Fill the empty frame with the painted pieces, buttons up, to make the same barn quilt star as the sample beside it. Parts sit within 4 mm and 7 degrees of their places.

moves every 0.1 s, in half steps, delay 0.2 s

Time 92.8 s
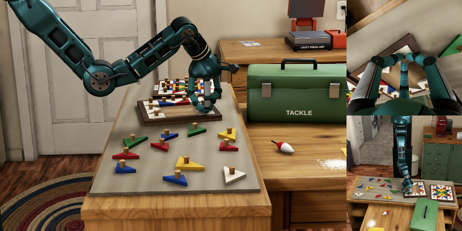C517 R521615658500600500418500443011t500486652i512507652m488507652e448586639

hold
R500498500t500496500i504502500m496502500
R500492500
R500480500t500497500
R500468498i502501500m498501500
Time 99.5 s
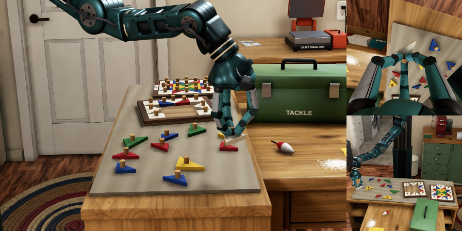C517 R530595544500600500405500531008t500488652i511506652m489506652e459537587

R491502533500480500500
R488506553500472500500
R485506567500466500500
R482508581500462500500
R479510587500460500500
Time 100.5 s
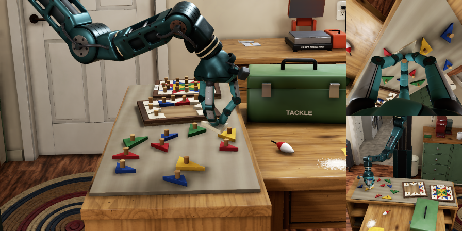C517 R522598576500600500402500480008t500488652i511506652m489506652e448559604

R479510589500462500500
R479510589502462502500
R479510591502460502500
R479512589502460500500
R479510589500462500500
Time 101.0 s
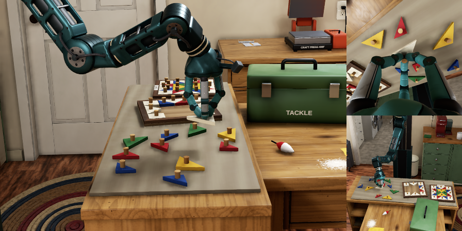C517 R516601599500600499416500446008t500488652i511506652m489506652e443566614

R479510589500462502500
R479510589502462502500i494496497m506496497
R479510589502460500500
R479510589502460500500
R481508591502462500500
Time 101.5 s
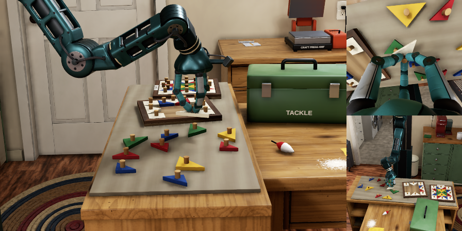C517 R511603623500600500440500420008t500488652i511506652m489506652e440570623

R479506587500462500500
R480506579500462500500
R485506567500466502500
R488506551502472502500
R491506537502478500500
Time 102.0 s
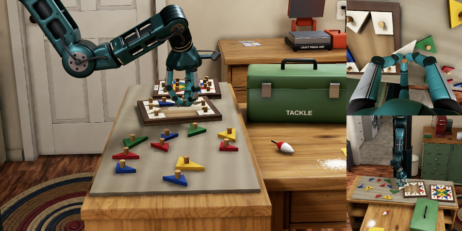C517 R505606646501600499473500404008t500488652i511506652m489506652e439571631

R494506524502488500500
R497504512
hold
R500500500500500500500
R500500500
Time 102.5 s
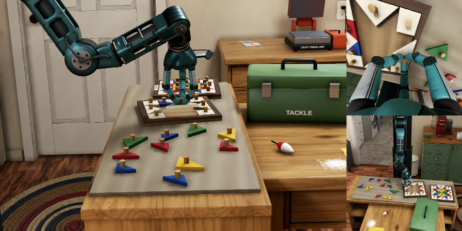C517 R504607654500600500486500401008t500488652i511506652m489506652e439570633

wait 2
R500512500
R500524500i495495497m506496497
R498530502i495495497m506496497
R498528500i495495497m506496497
R500522500i495495497m506496497
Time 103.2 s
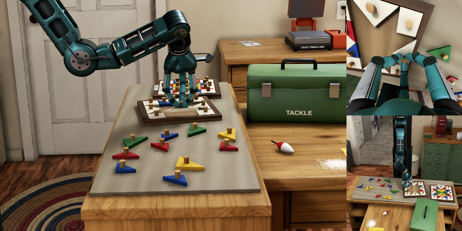C517 R504611654500600500486500401008t500488652i511506652m489506652e438571633

R500514498i495495497m506495497
R500510498t500505497i495495497m506495497
R500506498i495495497m506496497
Ri495495497m506496497
R500502500i494495497m505496497
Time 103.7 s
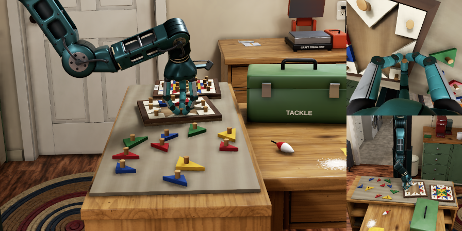C517 R504615653500600500486500401008t500488651i511506652m489506652e437572633

Rt500505498i494495497m505496497
R500500500i494495497m505496497
Rt500504499i496496498m504497498
Rt500501499i499499499m501499499
Rt500499500i501500500m499500500
Rt500498500i501501500m499501500
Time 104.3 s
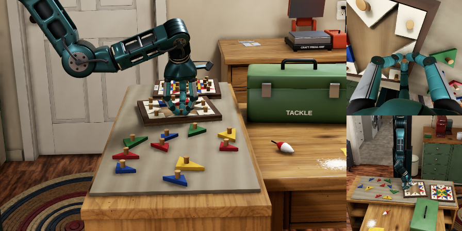C517 R504615653500600500486500401009t500487652i511506652m489506652e437572633

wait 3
Ri501500500
hold
hold
R500498500t500497500i504502500m496502500
R500492500i505503500m495503500
R500478500t500497500i504502500
R500466498500502500500t500498500
R497458482500508500500t500498500
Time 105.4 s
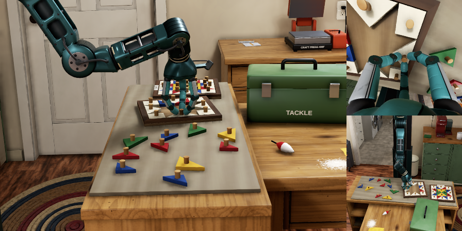C517 R504613653500600500486500401019t500483652i516509652m484509652e437571633

R493458463500516500500
R486472443500522500500
R482490424500526500500
R479500410500530500500
R479500402498530500500
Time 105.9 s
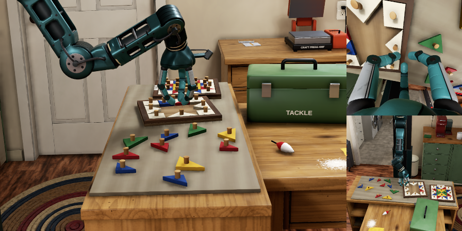C517 R501605642500600500471500404022t500481652i517510652m483510652e435573628

R478500400498530500500
R478500400500530500500
R476502398500530502500
R478500400498530502500
R481502410498530500500
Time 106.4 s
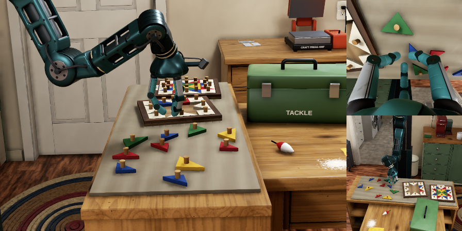C517 R495605615500600501445501416022t500481652i517510652m483510652e428575620

R484504425498528500500
R486506443498522500500
R491508459498516500500
R494508473500510500500
R497504486
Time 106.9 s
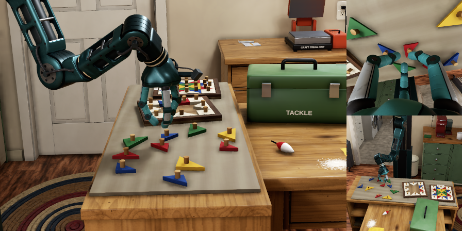C517 R491606597500600500428500431022t500481652i517510652m483510652e425575615

hold
R500500498
R500500500
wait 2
R500516500
R498532500
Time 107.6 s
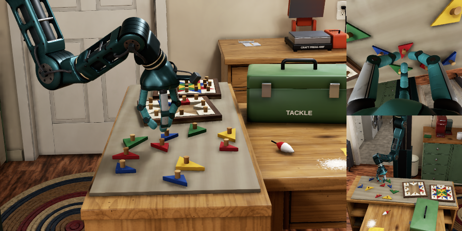C517 R491607595500600500426500432022t500481652i517510652m483510652e425575614

R498538500
R498534500t500502500i498499500m502499500
R500526500t500504500i496498500m504498500
R500520500
R500512500t500504500i496498500m504498500
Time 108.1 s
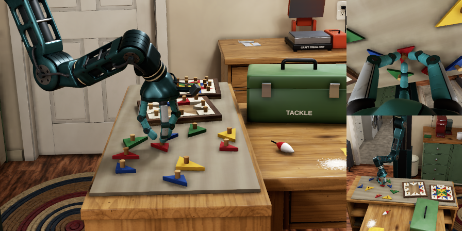C517 R490615595500600500426500432019t500483652i515509652m484509652e423576615

R500506500t500504500i496498500m504498500
R500502500t500504500i496498500m504498500
Rt500504500i496498500m504498500
Rt500501500i498499499m502499499
Rt500504497i494496496m506496496
Rt500505497i492496495m508496495
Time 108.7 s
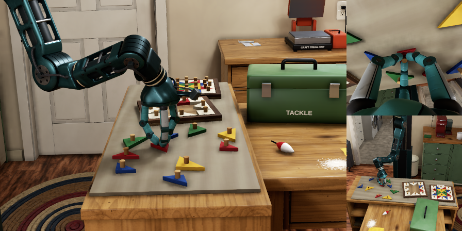C517 R490617595501600500426500432010t500488653i512507653m488507653e422576616

hold
hold
R500478502i494496497m506496497
R500456504
R499448518500498500500
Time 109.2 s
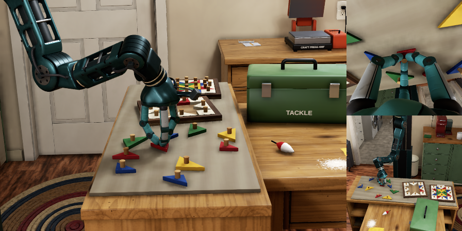C517 R490616595500600500426500432008t500488652i511506652m489506652e423576615

R497452538500496500500
R497466560500494500500
R496484578500494502500
R493496594500494502500
R492498604500492500500
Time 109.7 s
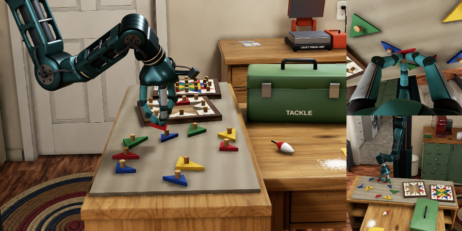C517 R490605607500600500429500430008t500488652i511506652m489506652e423576619

R492500606500492500500
R492500606502492500500
R494500604502492500500
R494500606502492500500
R494500606500494500500
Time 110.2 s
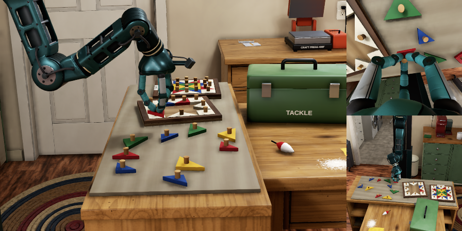C517 R487605634500600499434499425008t500488652i511506652m489506652e418579628

R492500606500494500500
R492500606502492500500
R492500604502492500500
R493502592502492500500
R494504578502494500500
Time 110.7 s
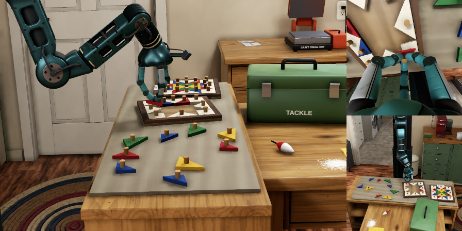C517 R485605663500600499439499420008t500488652i511506652m489506652e418578636

R497506560502496500500
R499508546500496500500
R498508528
R497504514
R500500506502500498500
